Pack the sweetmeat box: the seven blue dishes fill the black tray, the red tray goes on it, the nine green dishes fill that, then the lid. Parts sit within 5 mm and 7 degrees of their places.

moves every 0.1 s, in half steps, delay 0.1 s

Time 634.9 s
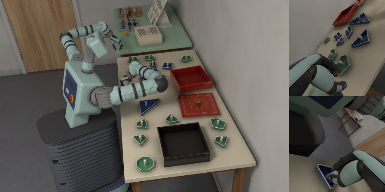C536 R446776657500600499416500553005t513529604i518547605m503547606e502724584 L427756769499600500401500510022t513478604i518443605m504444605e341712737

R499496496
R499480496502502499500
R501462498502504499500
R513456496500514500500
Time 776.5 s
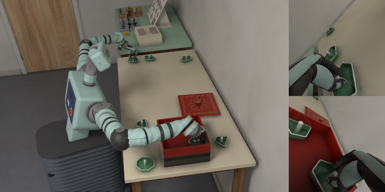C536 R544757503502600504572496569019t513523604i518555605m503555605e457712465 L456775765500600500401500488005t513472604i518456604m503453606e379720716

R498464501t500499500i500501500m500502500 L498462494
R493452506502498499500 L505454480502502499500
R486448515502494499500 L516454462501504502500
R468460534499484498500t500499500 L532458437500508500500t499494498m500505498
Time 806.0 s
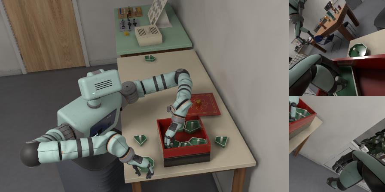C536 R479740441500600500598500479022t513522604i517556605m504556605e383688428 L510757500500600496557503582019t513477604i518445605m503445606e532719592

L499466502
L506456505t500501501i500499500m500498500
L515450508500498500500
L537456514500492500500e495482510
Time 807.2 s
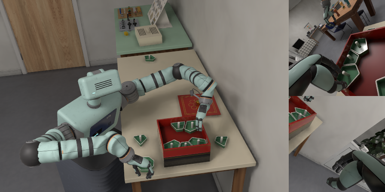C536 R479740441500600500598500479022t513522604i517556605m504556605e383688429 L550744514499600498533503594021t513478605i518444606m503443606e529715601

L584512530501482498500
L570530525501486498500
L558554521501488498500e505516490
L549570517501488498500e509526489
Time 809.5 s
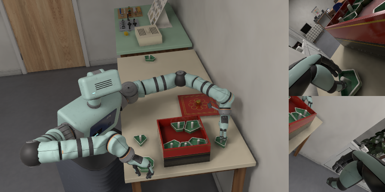C536 R479740441500600500598500479022t513522604i517556605m504556605e383688429 L578773525501600500513500599021t513478605i518444606m503443606e532727599

L498510501t500493499i500507499
Lt500493499i500508499m500506499
Lt500499500i500507500m500506500
Li500501500m500505500
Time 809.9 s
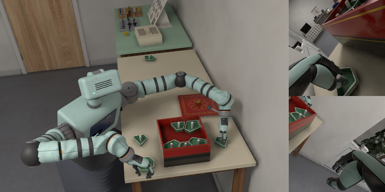C536 R479740441500600500598500479022t513522604i517556605m504556605e383688429 L578775525501600500513500599008t513471605i518451606m503451605e532728599

Lm500505500
L498498501t500496499i499504499m500501500
Lt500492498i499509498m500501499
hold
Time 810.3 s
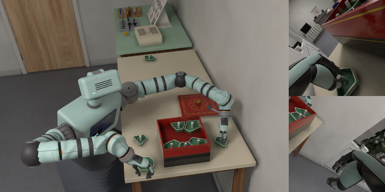C536 R479740441500600500598500479022t513522604i517556605m504556605e383688429 L578775525501600500513500599006t513472605i518452606m503454606e532728599

Li500507498
hold
hold
L496482501501498502500
L496462501
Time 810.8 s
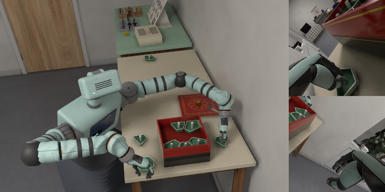C536 R479740441500600500598500479022t513522604i517556605m504556605e383688429 L578775525500600500513500599005t512471605i519454606m503454605e532728599

L489434499498496501500t502493498
L480414497500494500500m501502499
L474402497500490500500t502492498
L467400495500486500500i498507498e492456507
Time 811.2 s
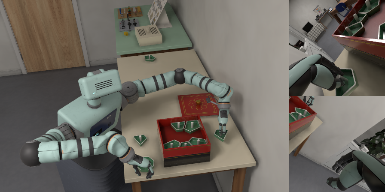C536 R479740441500600500598500479022t513522604i517556605m504556605e383688429 L575760524500600500509500600005t512471605i519454606m503454605e531723601

L465408495500484500500e492460507
L465420495500484500500t502491497i499508497e490470507
L459444495500482500500e491476511
L448468494499476502500e487478520
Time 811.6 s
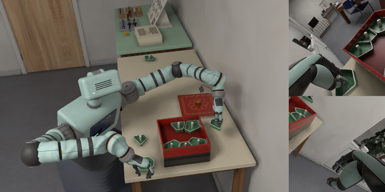C536 R479740441500600500598500479022t513522604i517556605m504556605e383688429 L568742523500600500496500600005t512471605i518454606m504454605e528714604

L437484491499470502500e486484525
L428494490500468500500
L430498489500470500500
L439502491500472500500
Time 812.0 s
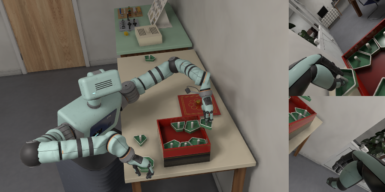C536 R479740441500600500598500479022t513522604i517556605m504556605e383688428 L554740521500600500474500596004t512471605i519454606m504453605e524710611

L452504493501478502500
L465504495501484502500
L481500499
Lt503492498
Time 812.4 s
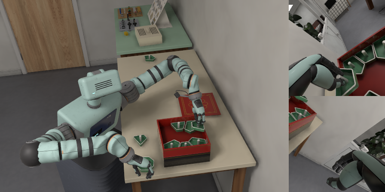C536 R479740441500600500598500479022t513522604i517556605m504556605e384688428 L545741519500600500459500591004t512471605i519454606m504453605e523709613

hold
L498498501
hold
L498498501500496500500
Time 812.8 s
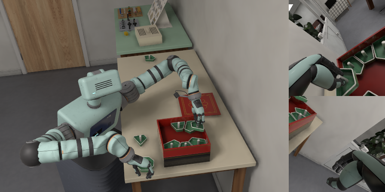C536 R479740441500600500598500479022t513522604i517556605m504556605e384688428 L545741519499600500459500591005t513471605i519454606m504454605e523709613

L498500501500492500500
L499502502501490502500
L499504502501488502500
L499506502500488500500
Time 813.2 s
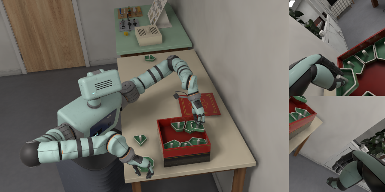C536 R479740441500600500598500479022t513522604i517556605m504556605e384688428 L545742520498600500454499589005t513471605i519454606m504454605e523709613

L498510501500490500500
L498524501
L496540501
L499546502
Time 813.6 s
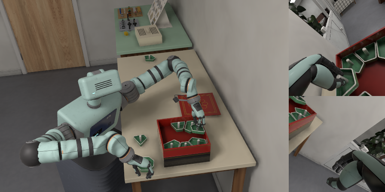C536 R479740441500600500598500479022t513522604i517556605m504556605e384688428 L545746520498600500449499586005t513471605i519454606m504454605e523709613

L499544502
L498534501
L500520500t503491498i499507498
L500508500
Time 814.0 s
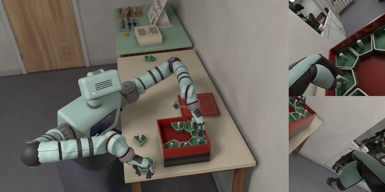C536 R479740441500600500598500479022t513522604i517556605m504556605e384688428 L545757520498600501449499586005t513471605i519454606m504454605e524712613

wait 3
Lt502495499i499503499m500501500
Lt500499500i500499500m500499500
L499498502t500501500
Lt500501500i500498500m500498500
Lt500502500i500498500m500497500
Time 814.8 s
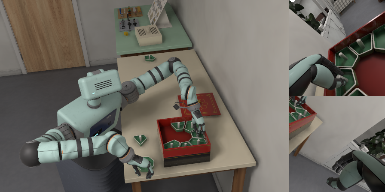C536 R479740441500600500598500479022t513522604i517556605m504556605e384688428 L546757520498600500449499586007t514473605i519453607m504453605e524712613

Lt500503500i500497500m500497500
Lt500506499i500490499m500491500
Lt500503499i499492499m500490500
Lt499501499i499495499m500490500
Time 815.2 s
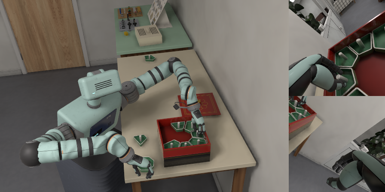C536 R479740441500600500598500479022t513522604i517556605m504556605e384688428 L545757520498600500449499586013t513476605i519449606m504450605e524712613

L500498500i499500500
Lm499495501
Li500501500
hold
Lm499498501
L500496500
L501492502
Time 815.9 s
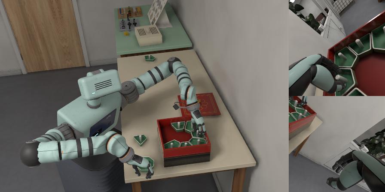C536 R479740441500600500598500479022t513522604i517556605m504556605e384688428 L545757520499600500449499586020t513477604i518445606m504442605e524712613

L501482502m499499500
L501468502m499500500
L502458506t500501500i500498499m499498500
L504452513i500498500m500499500
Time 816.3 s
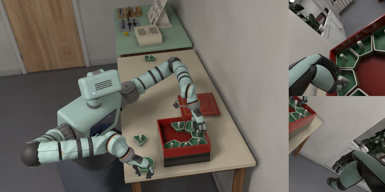C536 R479740441500600500598500479022t513522604i517556605m504556605e384688428 L545754520499600500449499586021t513477604i518445606m503442605e523711613

L511456532m500501500
L521466558m501502500
L529476579500498500500m501502500
L534480588
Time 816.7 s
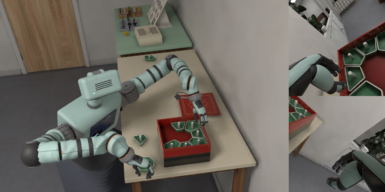C536 R479740441500600500598500479022t513522604i517556605m504556605e384688428 L548746525499600500449499586022t512478604i518443606m503441605e520710619

L534482590m500501500
L534486590
L535488592502498499500
L535490592
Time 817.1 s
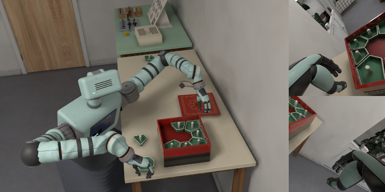C536 R479740441500600500598500479022t513522604i517556605m504556605e384688428 L556742547499600500448499585022t512478604i518443606m504443605e510709631

L536490594
L535492592500498500500e474506524
L535494592e482508518
L535496592501498498500e484506515
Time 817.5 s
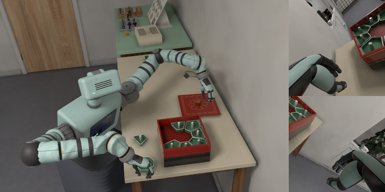C536 R479740441500600500598500479022t513522604i517556605m504556605e384688428 L563741565499600500447499585022t512478604i518443606m504443605e502709638

L533498586
L529500577
L523502564502498499500
L516502547
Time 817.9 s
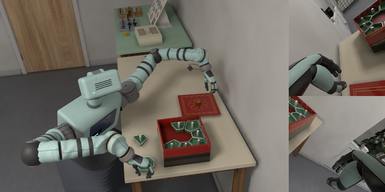C536 R479740441500600500598500479022t513522604i517556605m504556605e384688428 L572741587499600500446500584022t512478604i518443606m504443605e498710642

L508502529
hold
hold
hold
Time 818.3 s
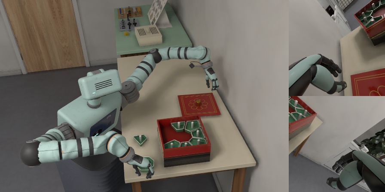C536 R479740441500600500598500479022t513522604i517556605m504556605e384688428 L575743594499600500446500584022t512478604i518443606m504443605e498711642

hold
hold
B496503503
B490509509
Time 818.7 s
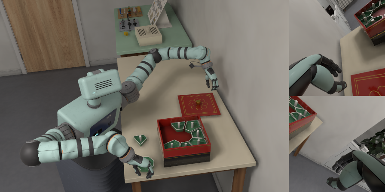C536 R479740441500600500598500479022t513522604i517556605m504556605e384688428 L575742594500600500446499584022t512478604i518443606m504443605e498711642

B483515516
B475520522
B468525528
B463530533
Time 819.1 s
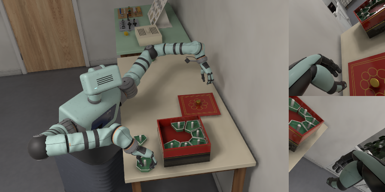C536 R483740457500600500599500485022t513522604i517556605m504556605e387688437 L570742615500600501441499581022t512478604i518443606m504443605e491711656

B458534537
B453537541
B450539544
B448541546
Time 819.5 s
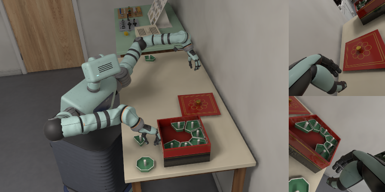C536 R488740492500600500600500496022t513522604i517556605m504556605e395688460 L556743660499600500432499573022t512478604i518443606m504443605e474711689

B447542547
B447541546
B448540545
B450539544
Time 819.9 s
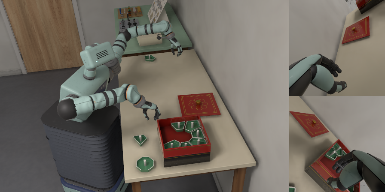C536 R489739535500600500599500511022t513522604i517556605m504556605e402688490 L532743711500600500422500563022t512478604i518443606m504443605e447711727

B454536541
B459533536
B464529532
B470524527
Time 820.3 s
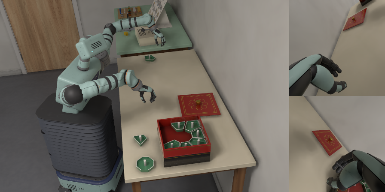C536 R485739568500600500598500521022t513522604i517556605m504556605e404688516 L509742746500600500416500554022t512478604i518443606m504443605e419711758

B477519521
B484513514
B491507508
hold
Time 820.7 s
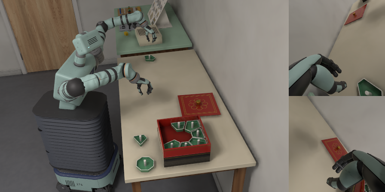C536 R481739588500600500596500528022t513522604i517556605m504556605e403688530 L492743768500600500412500548022t512478604i518443606m504443605e403710772

hold
hold
hold
hold
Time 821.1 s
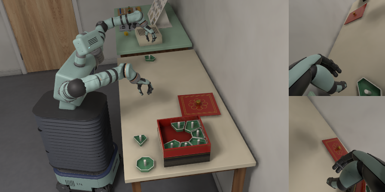C536 R481740587500600500596500528022t513522604i517556605m504556605e403688531 L492742767499600500412499548022t512478604i518443606m504443605e401711773

R492500488500506500500 L492510502
R491508469500514500500 L492530500
R489516447500522500500 L489552499
R486524429500530500500 L486568502500498500500
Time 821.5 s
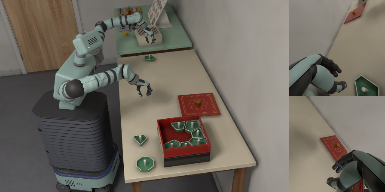C536 R480741583500600500598500521022t513522604i517556605m504556605e402689530 L491748768500600500412500548022t512478604i518443606m504443605e400711773

R485530419500534500500e472534469 L484572503499498498500
R486536415500536500500 L484568503499498498500
R484540415500536500500 L488554503
R482542416498536501500 L492536502
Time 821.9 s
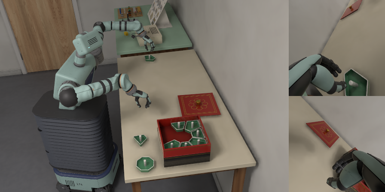C536 R477749565500600501600500495022t513522604i517556605m504556605e395695523 L488764769500600500411500546022t512478604i518443606m504443605e397712774

R480544416498536501500 L494516500
R480546418500536500500
R482544422500534500500
R484542432498530501500
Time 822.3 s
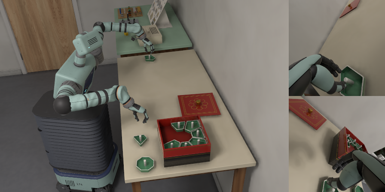C536 R474759547500600501595500468022t513522604i517556605m504556605e387702518 L488768769500600500411500546022t512478604i518443606m504443605e396712774

R489536449498522501500
R492528467498514501500
R493514483500508500500
R496502495
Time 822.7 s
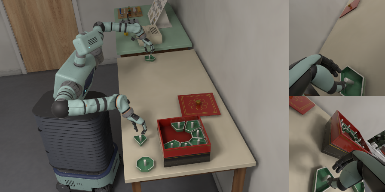C536 R472767537500600500589500455022t513522604i517556605m504556605e385705516 L488768769500600500411500546022t512478604i518443606m504443605e396712774

hold
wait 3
R498496501 L498498501
R499496502
hold
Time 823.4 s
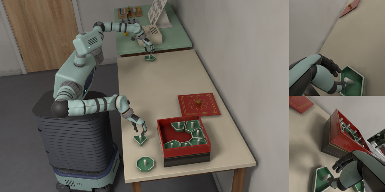C536 R472767537500600500589500454022t513522604i517556605m504556605e385706516 L488768769500600500411500546022t512478604i518443606m504443605e396712774

hold
hold
R499506496
R498516494
R498522494
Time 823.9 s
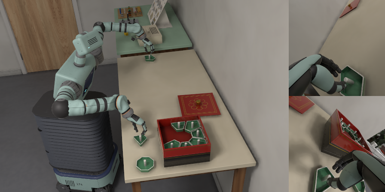C536 R472768537500600500589500454022t513522604i517556605m504556605e385706516 L488768769500600500411500546022t512478604i518443606m504443605e397712774

R497526497500502500500t500503500i500497500m500497500
R498524499t500505500i500495500m500495500
R498518499i500495500
R498508499t500504500i500495500m500495500
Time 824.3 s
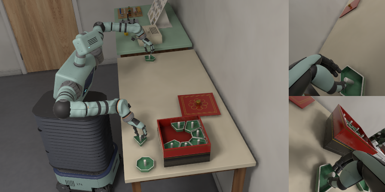C536 R472774536500600500588500453018t513524604i517554605m504554605e387707516 L488768769500600500411500546022t512478604i518443606m504443605e397712774

Rt500504500i500495500m500495500
Rt500504500i500494500m500495500
R498498501t500504500i500494500m500495500
Rt500499500i500499499m500495500
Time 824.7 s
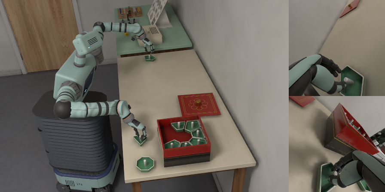C536 R472775536500600500588500453008t513528605i517549606m504548605e387707516 L488768769500600500411500546022t512478604i518443606m504443605e396712774

Rt500503499i500496498m500499499
Rt501508497i500494497m500499498
Rt501507498i500496499m500500499
hold
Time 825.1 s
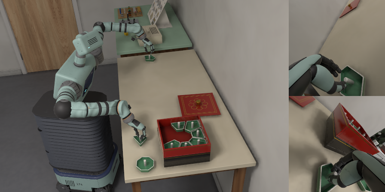C536 R472775536500600500588500453006t513528604i518547605m504547605e387707516 L488768769500600500411500546022t512478604i518443606m504443605e397712774

Rt500505499
R498494499
R498480499500498500500
R499462498
R505438496499502498500
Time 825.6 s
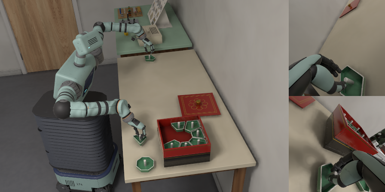C536 R472773536500600500589500454006t513528604i518547606m504547605e386707516 L488768769500600500411500546022t512478604i518443606m504443605e397712774

R512418492498506499500
R521406488498508501500t501506499i499496499m500498499e512472511
R527404486500510500500t501507498i499495498e522468517
R529408485500512500500i499494498m500497499
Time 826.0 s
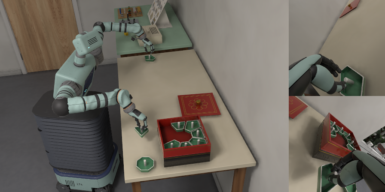C536 R476755534500600500587499450006t513529605i518547606m504547605e386703517 L488768769500600500411500546022t512478604i518443606m504443605e396712774

R530420483500512500500t501507498
R536440479500514500500
R547462474500518500500
R564482463498524499500
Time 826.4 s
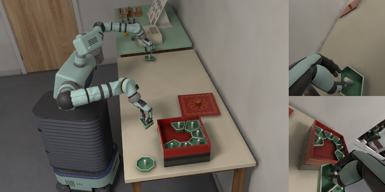C536 R484740530500600500581501441006t513529605i517547606m503547605e392697521 L488768769500600500411500546022t512478604i518443606m504443605e396712774

R577494457498530499500
R578502459499530498500
R570506461499526496500
R551508468497520497500e566504539
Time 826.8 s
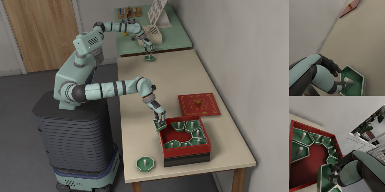C536 R501739522499600501567501425006t513529605i517547606m503547605e408695529 L488768769500600500411500546022t512478604i518443606m504443605e396712774

R534508480498514499500e549506532
R516502489498508499500
R503502495
hold
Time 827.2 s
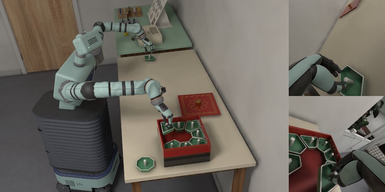C536 R508741518499600500560501420006t513529605i517547606m503547605e418696535 L488768769500600500411500546022t512478604i518443606m504443605e396712774

R498498499499500498500
hold
R497500497502502499500
R498506492506504498500
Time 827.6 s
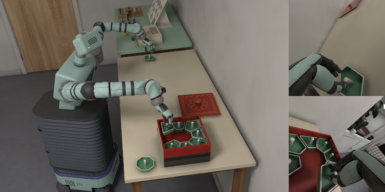C536 R508741518500600500559500420006t513529605i517547606m503547605e418696535 L488768769500600500411500546022t512478604i518443606m504443605e396712774

R498514492506504498500
R496522495506502498500
R497534497504502499500
R498542499
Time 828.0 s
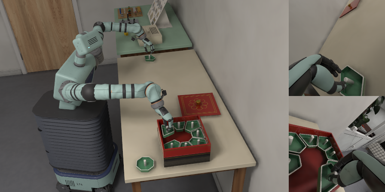C536 R508746517501600504557503418006t513529605i517547606m503547605e418698534 L488768769500600500411500546022t512478604i518443606m504443605e396712774

R495544497
R494536493
R491528492
R491518492
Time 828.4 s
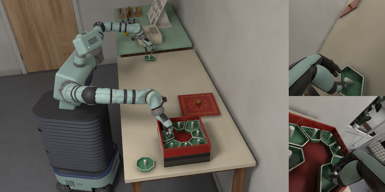C536 R508755516501600504557503418006t513529605i517547606m503547605e418701533 L488768769500600500411500546022t512478604i518443606m504443605e396712774

R494508495
hold
hold
R496498501501498502500 L499508496
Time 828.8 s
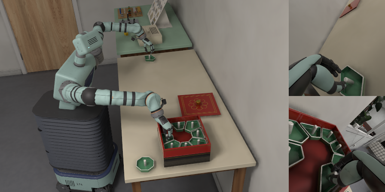C536 R507757515501600504557503418005t513529605i517546606m503547605e418702532 L488768769500600500411500546022t512478604i518443606m504443605e396712774

L500520494
R496498501500498500500 L499526496
Rt500506498i500496499 L498528499t500498500i500504500m500503500
Rt500502500i500499500m500499500 L498520499t500496500i500506500m500505500
